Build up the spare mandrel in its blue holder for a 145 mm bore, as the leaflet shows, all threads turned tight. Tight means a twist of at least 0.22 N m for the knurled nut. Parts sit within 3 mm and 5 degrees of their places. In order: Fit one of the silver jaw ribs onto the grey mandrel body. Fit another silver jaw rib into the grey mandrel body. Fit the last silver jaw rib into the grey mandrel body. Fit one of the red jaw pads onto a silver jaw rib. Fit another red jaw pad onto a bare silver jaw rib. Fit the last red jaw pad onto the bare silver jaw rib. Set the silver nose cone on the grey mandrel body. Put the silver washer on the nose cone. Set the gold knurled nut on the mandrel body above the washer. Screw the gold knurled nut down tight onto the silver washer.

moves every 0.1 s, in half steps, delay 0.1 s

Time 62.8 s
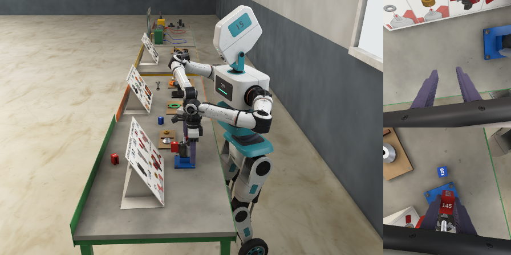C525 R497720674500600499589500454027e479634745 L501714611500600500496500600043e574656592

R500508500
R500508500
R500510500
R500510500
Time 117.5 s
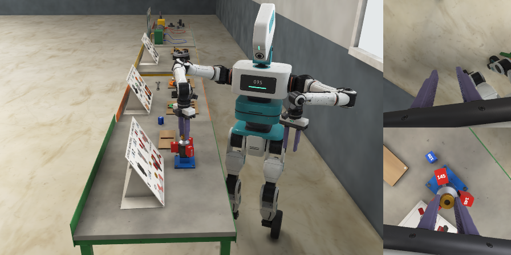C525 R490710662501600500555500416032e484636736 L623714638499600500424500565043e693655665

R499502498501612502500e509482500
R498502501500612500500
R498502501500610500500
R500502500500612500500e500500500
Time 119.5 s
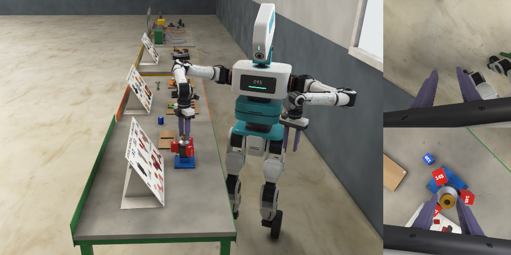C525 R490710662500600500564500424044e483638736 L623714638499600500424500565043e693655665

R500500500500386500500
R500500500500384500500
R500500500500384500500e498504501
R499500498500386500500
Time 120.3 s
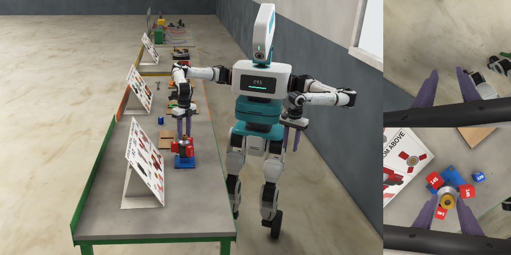C525 R490710662500600500563500577044e482642737 L623714638500600500424500565043e693655665

R500500500500386500500e500500500
R500500500500386500500
R500500500500386500500
R498502501500386500500
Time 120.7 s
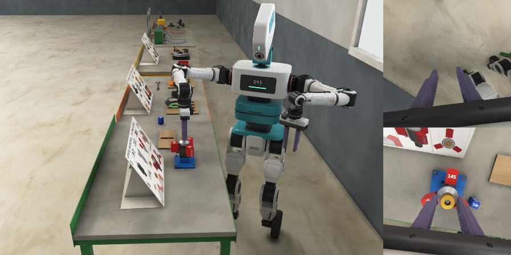C525 R490710662500600500481501598044e481643737 L623714638500600500424500565043e693655665

R500500500500384500500
R502500499500384500500
R500500500501386502500e502498499
R498500501501394502460
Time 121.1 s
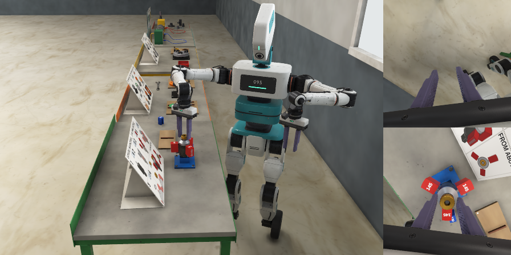C525 R490710662500600500412501548044e481646736 L623714638500600500424500565043e693655665

R500500500500434500460
R500500500500478500460
R500500500500496500464
hold
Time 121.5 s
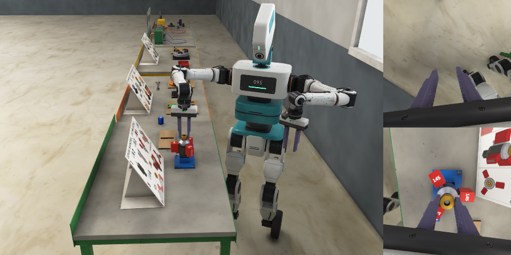C525 R490710662500600500400500509032e481646736 L623714638500600500424500565043e693655665

hold
R500500500500550500500
R500500500500598500500
R500500500500614500500
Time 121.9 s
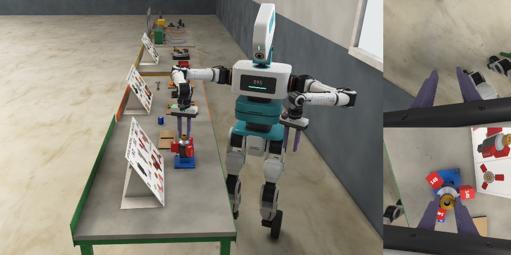C525 R490710662500600500406500534032e481646736 L623714638500600500424500565043e693655665

R500500500500614500500
R500500500500616500500e503492496
R500500500500616500500
R500500500500614500500
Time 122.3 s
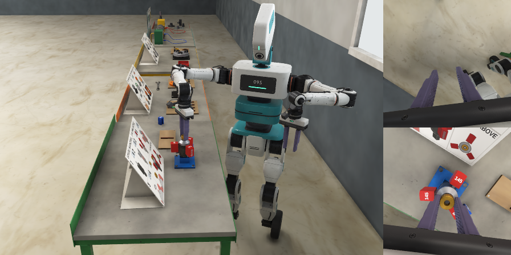C525 R490711662500600500466500594032e481645736 L623714638500600500424500565043e693655664

R499500498500614500500e504488498
R501500497500616500500
R500500500500616500500
R500500500500616500500
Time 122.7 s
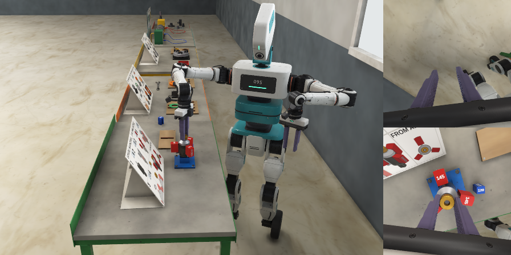C525 R490711662500600500551500586032e482643736 L623714638500600500424500565043e693655665

R499500498500614500500
R501500497500614500500e504488500
R499500498498616501500
R499500498498616501500
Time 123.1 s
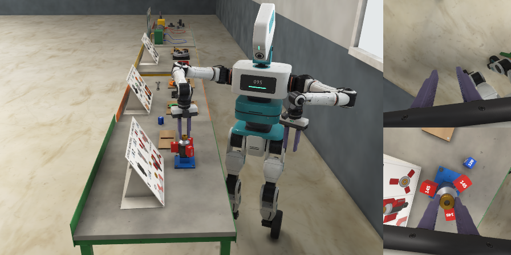C525 R490711662500600500599500516032e482641736 L623714638500600500424500565043e693655665

R499500498500616500500
R499500498500614500500e504488500
R499500498498614501500
R499500498498616501500
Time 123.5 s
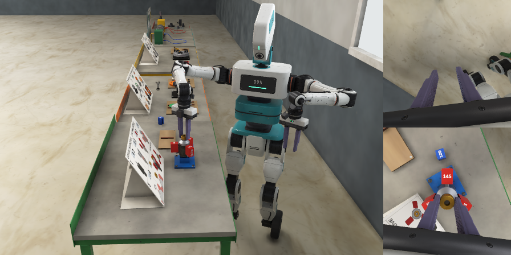C525 R490711662500600500575500434032e483639736 L623714638500600500424500565043e693655665

R498500496500616500500
R498500496500616500500e507486496
R497500499500616500500
R497500499501614502500
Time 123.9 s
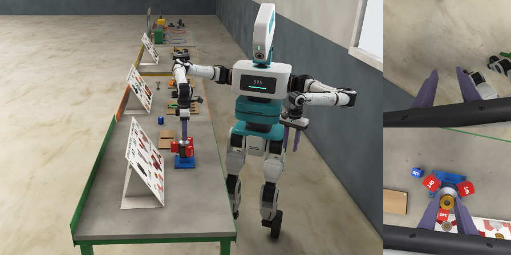C525 R491711662501600500497500400032e484637736 L623714638499600500424500565043e693655665

R497500499501614502500
R499500498501616502500
R500500500500608500512e507482501
R498500501500566500500
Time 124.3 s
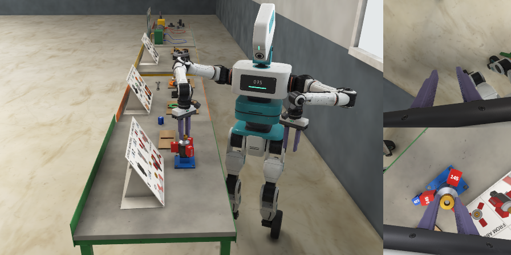C525 R491711662500600500421500438032e485634736 L623714638500600500424500565043e693655665

R497500499500522500500
hold
hold
hold
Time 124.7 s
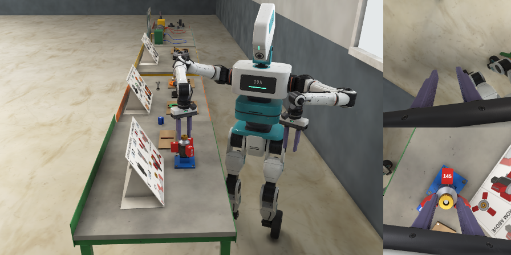C525 R490711662500600500411500455044e485633736 L623714638500600500424500565043e693655664

R503500501500492500500
R503500501500452500500
R500500500500408500500
R498502501500388500500
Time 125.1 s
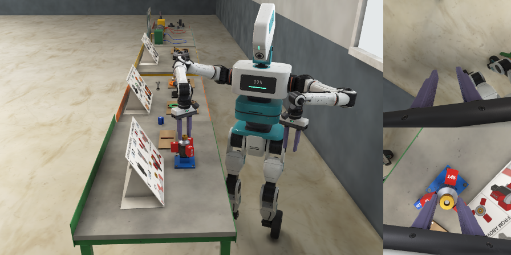C525 R491711662500600500426500433044e485633736 L623714638500600500424500565043e693655665

R498500501500386500500
R500500500500384500500
R500500500500384500500
R500500500500386500500e497506504
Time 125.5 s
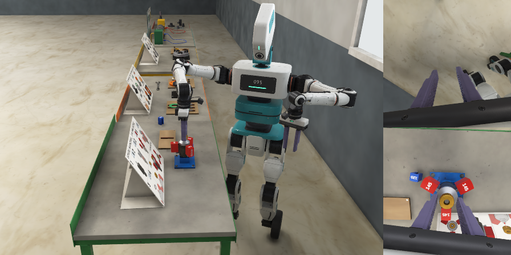C525 R490711662500600500504500400044e484637736 L623714638500600500424500565043e693655665

R500500500500386500500
R500500500498384501500
R500500500500384500500
R500500500500386500500
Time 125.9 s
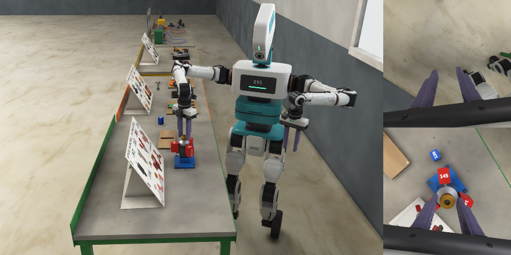C525 R490711662500600500580500439044e483639736 L623714638499600500424500565043e693655665

R500500500499386498500e496506502
R500500500500386500500
R499500498500386500500
R500502500500384500500
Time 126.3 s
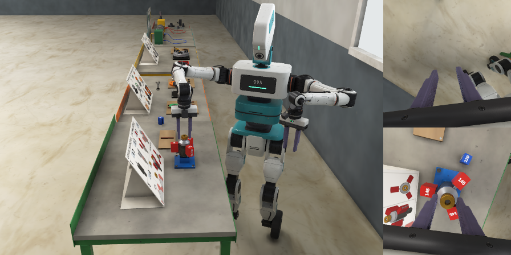C525 R490711662500600500598500522044e482641736 L623714638500600500424500565043e693655665

R500500500500384500500
R500500500500386500500e499504498
R500500500500386500500
R500500500500384500500
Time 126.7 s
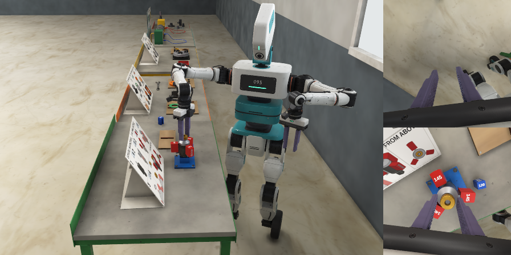C525 R490711662500600500545500589044e481643736 L623714638499600500424500565043e693655665

R500500500502384499500
R500500500502386499500
R500500500500386500500e500502500
R500500500500386500500
